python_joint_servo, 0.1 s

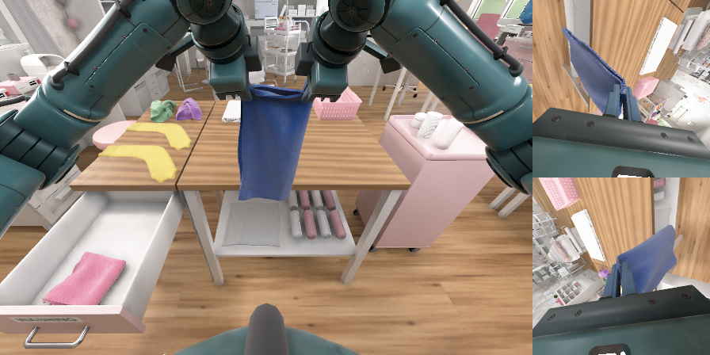R joints 90 26 -58 102 58 -101 -29, 545 -82 1136, 66 10 -74, -74 0 -67, 5. L joints 90 19 -55 101 55 -104 -26, 533 40 1144, 66 -14 -74, 75 1 67, 8. Torso joints 343. Base. Head 0 40. Camera 114 0 1280, 77 0 -64, 0 -100 0
right.servo_j([1.579, 0.446, -1.009, 1.777, 1.008, -1.766, -0.503])
right.gripper.move(0.005)
left.servo_j([1.563, 0.326, -0.961, 1.755, 0.966, -1.814, -0.460])
left.gripper.move(0.008)
torso.move(0.343)
base.move(0.000, 0.000, 0.000)
head.move(0.002, 0.700)

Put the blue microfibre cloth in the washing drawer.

right.servo_j([1.579, 0.445, -1.009, 1.774, 1.009, -1.766, -0.504])
right.gripper.move(0.000)
left.servo_j([1.563, 0.326, -0.961, 1.754, 0.966, -1.813, -0.461])
base.move(0.000, 0.020, 0.000)
